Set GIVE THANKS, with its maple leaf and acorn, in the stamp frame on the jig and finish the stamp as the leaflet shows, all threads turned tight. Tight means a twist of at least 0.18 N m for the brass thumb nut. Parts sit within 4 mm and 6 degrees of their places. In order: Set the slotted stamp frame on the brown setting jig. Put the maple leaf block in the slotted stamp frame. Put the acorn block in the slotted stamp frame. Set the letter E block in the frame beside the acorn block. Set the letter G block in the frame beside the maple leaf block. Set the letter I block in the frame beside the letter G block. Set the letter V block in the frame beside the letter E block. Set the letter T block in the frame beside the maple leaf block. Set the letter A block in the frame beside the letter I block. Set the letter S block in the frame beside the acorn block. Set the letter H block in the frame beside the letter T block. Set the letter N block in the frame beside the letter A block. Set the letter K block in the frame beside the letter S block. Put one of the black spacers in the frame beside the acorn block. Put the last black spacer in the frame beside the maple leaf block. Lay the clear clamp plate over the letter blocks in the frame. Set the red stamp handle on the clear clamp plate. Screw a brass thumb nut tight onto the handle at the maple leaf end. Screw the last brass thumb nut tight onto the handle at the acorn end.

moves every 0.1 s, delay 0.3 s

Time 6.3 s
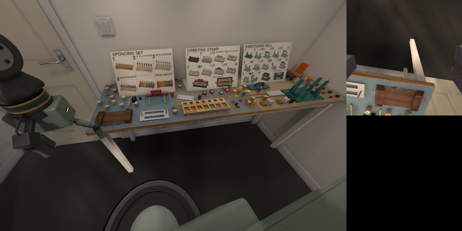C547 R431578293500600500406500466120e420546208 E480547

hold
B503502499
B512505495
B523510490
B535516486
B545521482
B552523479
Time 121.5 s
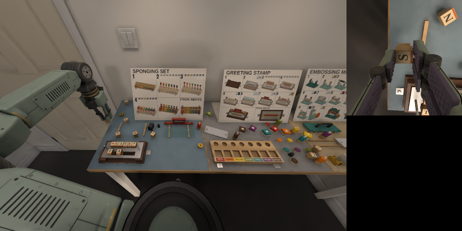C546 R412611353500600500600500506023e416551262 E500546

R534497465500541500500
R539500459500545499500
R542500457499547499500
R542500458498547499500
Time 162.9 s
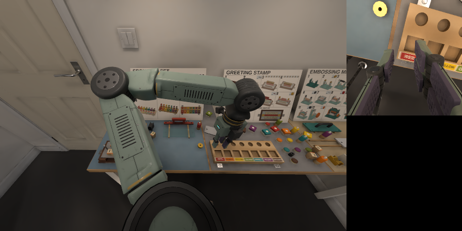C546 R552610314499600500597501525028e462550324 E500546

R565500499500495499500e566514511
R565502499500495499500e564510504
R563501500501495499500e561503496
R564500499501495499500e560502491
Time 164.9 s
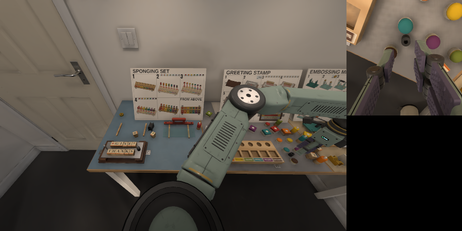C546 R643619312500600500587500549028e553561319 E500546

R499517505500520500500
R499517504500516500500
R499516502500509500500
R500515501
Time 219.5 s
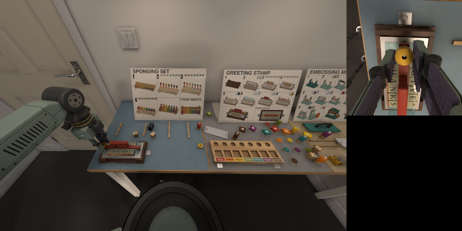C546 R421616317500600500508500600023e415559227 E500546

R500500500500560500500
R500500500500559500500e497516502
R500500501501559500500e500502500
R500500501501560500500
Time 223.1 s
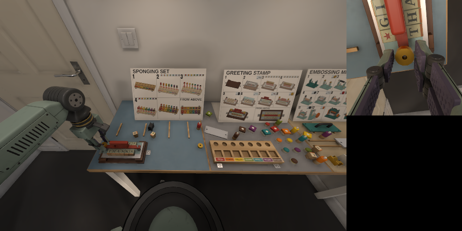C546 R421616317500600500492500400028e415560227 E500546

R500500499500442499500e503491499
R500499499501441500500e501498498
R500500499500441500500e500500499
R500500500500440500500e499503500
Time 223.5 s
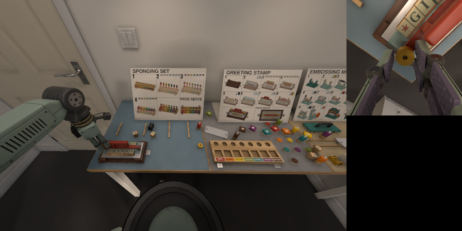C546 R421616317500600500572500430028e417551227 E500546

R500500500500441500500
R501500500500441500500e499503499
R501500499500441500500
R501500500500441499500e500500499
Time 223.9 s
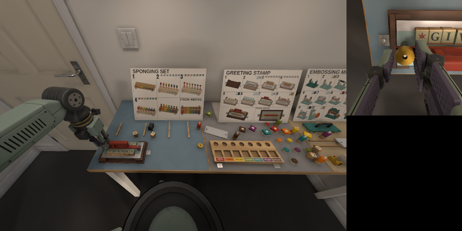C546 R421616317500600500599500511028e417552227 E500546

R500499500500440500500e499503500
R500500500500440500500
R500501500500441500500e499503500
R500500500500441500500
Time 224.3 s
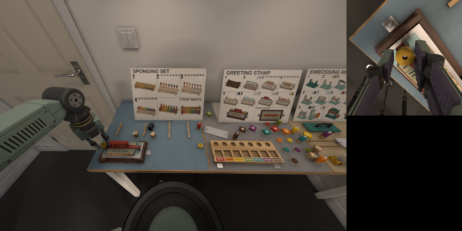C546 R421616317500600500557500582028e418551227 E500546

R501500500500443500500e499503500
R500499500500452500500e498505500
R500500501500466499500
R500500501500481500500
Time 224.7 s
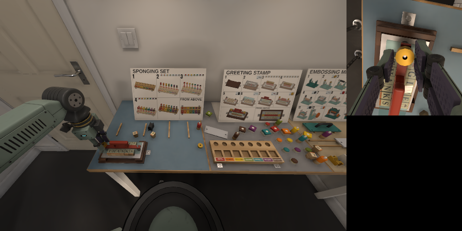C546 R421616317500600500473500596028e417551227 E500546

hold
R500500499500499500500
hold
R500500500500500500486
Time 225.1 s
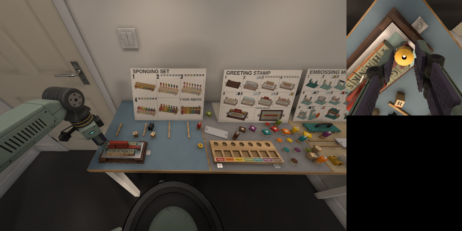C546 R421616317500600500428500570028e417551227 E500546

hold
hold
hold
hold
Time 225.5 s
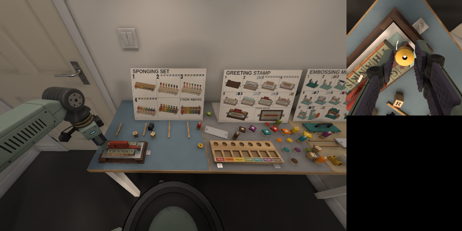C546 R421616317500600500427500569027e417551227 E500546

hold
R500500500500502500500
R500500500500512500500
R500500500500525500500
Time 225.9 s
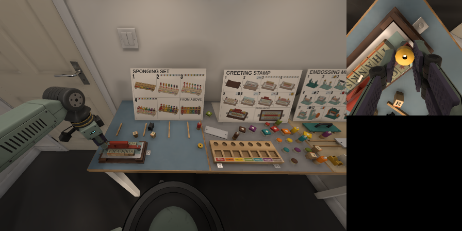C546 R421616317500600500428500569023e417551227 E500546

R500500500500541500500
R500500500500553500500
R499500499500557500500
R499500499500560500500e495520501
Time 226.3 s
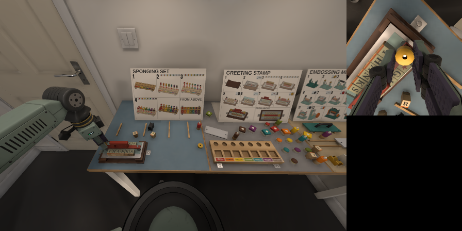C546 R421616317500600500441500581023e417553227 E500546

R499500500500559500500
R500500500500560500500
R500500501500560500500
R500500500500560500500
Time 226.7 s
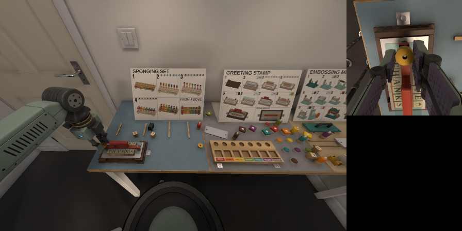C546 R421616317500600500518500598023e415560227 E500546

R500500500500560500500
R500500500500559500500
R500500501500559500500e500498499
R500500501500560500500
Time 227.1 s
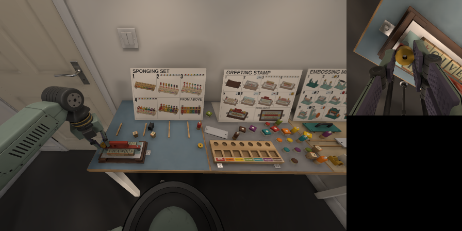C546 R421615317500600500581500558023e413566228 E500546

R500500500500559500500
R500500500501560500500e500501499
R500500500500559500500e501494498
R500500500500560500500
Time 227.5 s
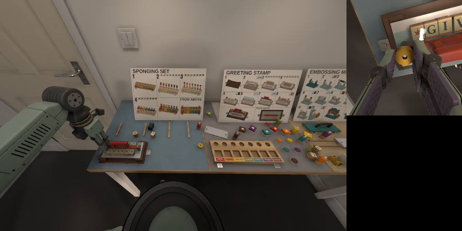C546 R421616317500600500597500475023e413568228 E500546

R501500501500560500500
R501500501500559500500e501494499
R501501500500559500500
R500501500500559500500e500501499
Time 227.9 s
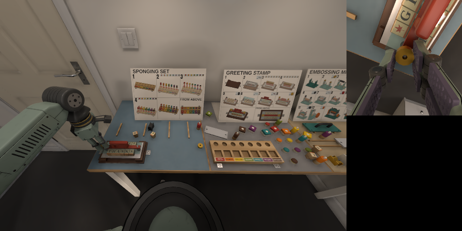C546 R421616317500600500532500405023e413569228 E500546

R500501500500560500500
R500501500500559500500e501494498
R500500500501548500500
R500501500501534500500
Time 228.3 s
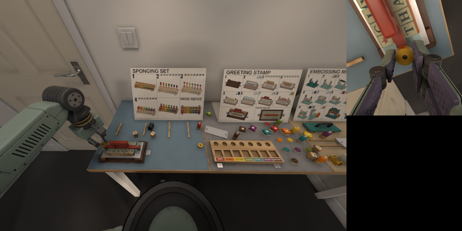C546 R421615317500600500450500414023e413568229 E500546

R500500500500519500500
hold
R500500500500501500500
hold
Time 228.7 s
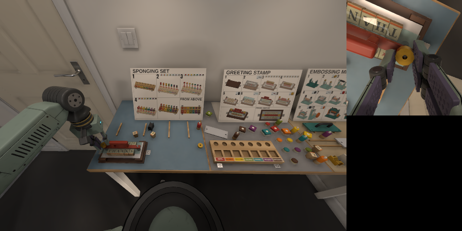C546 R421616317500600500406500467023e413568228 E500546

R500500500500500500510
R500500500500500500505
hold
hold
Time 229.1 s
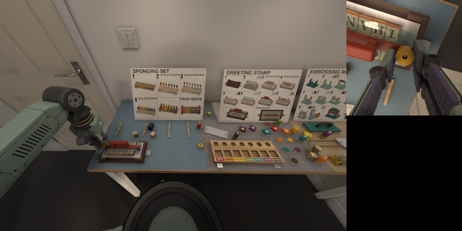C546 R421616317500600500404500473023e413568228 E500546

R500500500500498500500
R500500500500488500500
R500500500500475500500
R500500500500459500500
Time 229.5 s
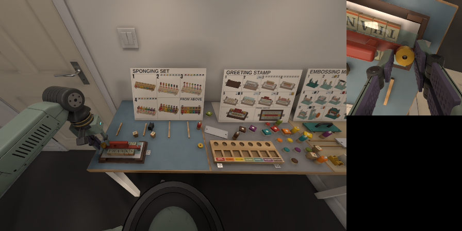C546 R421616317500600500404500472028e413568228 E500546

R500500500500447500500
R499500500500443500500
R499500500500441500500e504482498
R499500500500441500500
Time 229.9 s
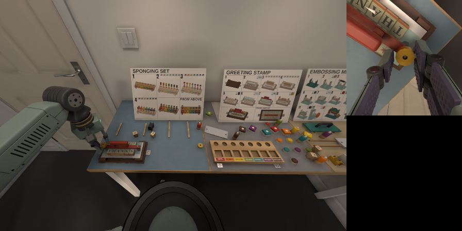C546 R421616317500600500426500433028e413566228 E500546

R500500500500441500500
R500500500501441500500
R500500499501440500500
R500500499500440500500
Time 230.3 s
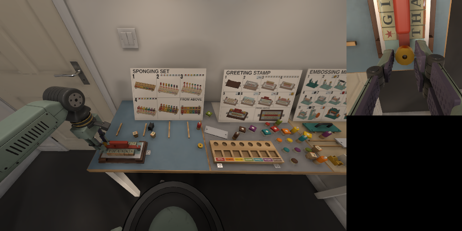C546 R421616317500600500503500400028e415559227 E500546

R500500499500440499500e504489500
R499499500500440500500e501497499
R500500499500441500500e500500499
R501500500500441500500e499503499
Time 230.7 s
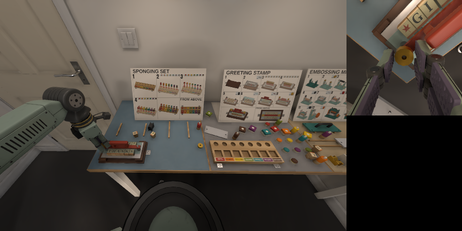C546 R421616317500600500571500429028e417552227 E500546

R500500500500442500500
R500500500500441500500e500500499
R500500499500441500500e500501499
R501500500500441500500e500500499
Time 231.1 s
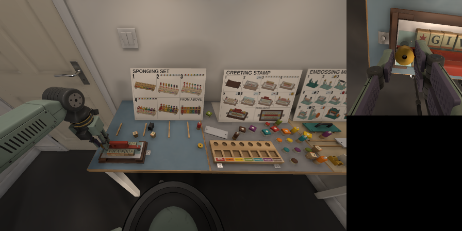C546 R421616317500600500598500521028e417552227 E500546

R501500500500441500500e500500500
R501500500500440500500e500499500
R500501500500440500500e499503499
R500500500500441500500e500499500
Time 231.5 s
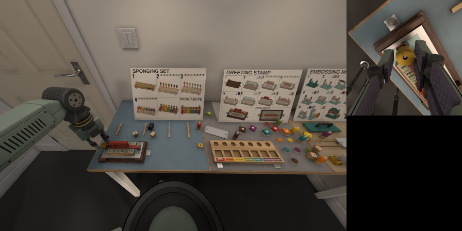C546 R421616317500600500548500588028e417551227 E500546

R501501501500444500500e500500500
R500501500500452500500e499503500
R500501500500466500500
R500500500500481500500
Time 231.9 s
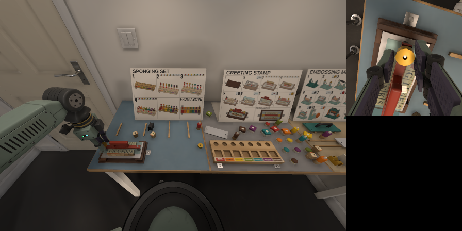C546 R421616317500600500463500593028e417552227 E500546

hold
hold
hold
R500500500500500500486
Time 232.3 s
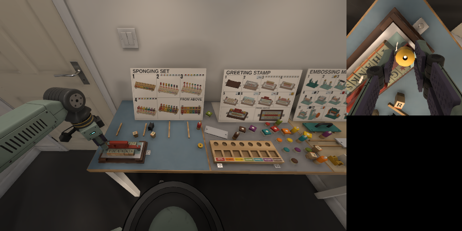C546 R422616317500600500428500569028e417551227 E500546

hold
hold
R500500500
hold
hold
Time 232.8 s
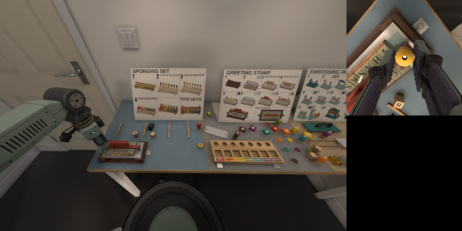C546 R422616317500600500428500569024e418551227 E500546

R500500500500506500500
R500500500500517500500
R500500500500532500500e495515499
R500500500500545500500
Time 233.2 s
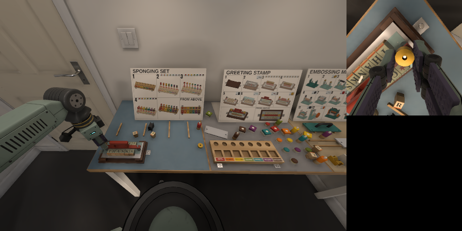C546 R422616317500600500428500569023e418551227 E500546

R499500500500553500500
R499500500500556500500
R499500500500555500500
R500500500500557500500
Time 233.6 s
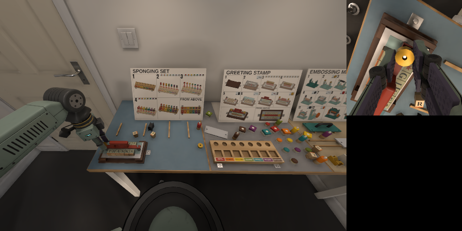C546 R422616317500600500463500593023e416556227 E500546

R500500500500557500500
R500500500500556500500
R500500500500556500500
R500500500500556500500
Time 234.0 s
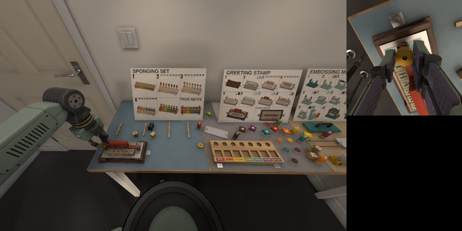C546 R421616317500600500544500590023e414562227 E500546

R500500501500556500500
R500500501500556500500e499506502
R500500500500556500500e501496500
R500500500500557500500
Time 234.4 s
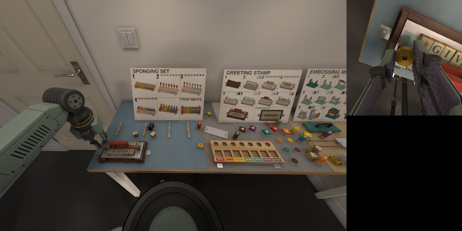C546 R421616317500600500596500529023e413567227 E500546

R500500500500557500500
R500500501500557500500e499503501
R500500501500556500500e501492499
R500500500500557500500
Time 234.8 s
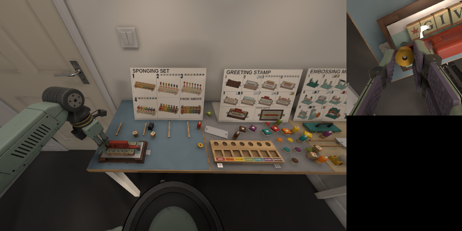C546 R421616317500600500587500450023e413568228 E500546

R501500500500557500500
R501500500500556500500e499504500
R501500500500550500500e501493498
R500500500500540500500
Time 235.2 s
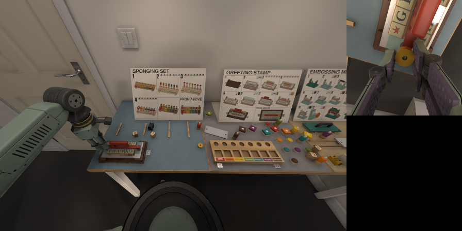C546 R421616317500600500522500402023e413568228 E500546

R500500500500529500500
R500500500500522500500
R500500500500517500500
R500500500500513500500
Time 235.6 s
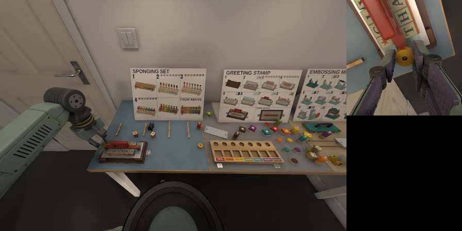C546 R421617317500600500452500412023e413568228 E500546

R500500500500509500500
R500500501501505500500
hold
hold
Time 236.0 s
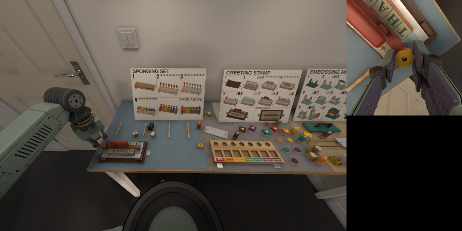C546 R421616317500600500432500427023e413570229 E500546

R500500501500507500500
R500500501500513500500
R500500501500514500500
R500500501501511500500
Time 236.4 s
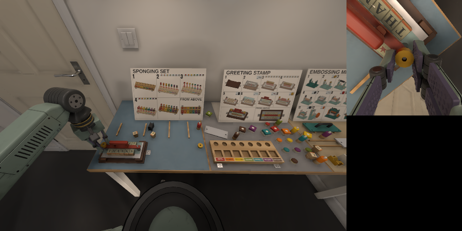C546 R421617317500600500429500430023e413570229 E500546

R500500501501507500500
hold
hold
R500500501500501500510
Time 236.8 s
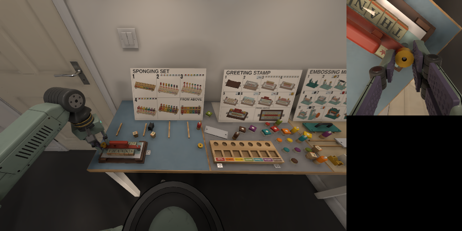C546 R421616317500600500418500442023e412571229 E500546

R500500501500501500505
hold
hold
hold
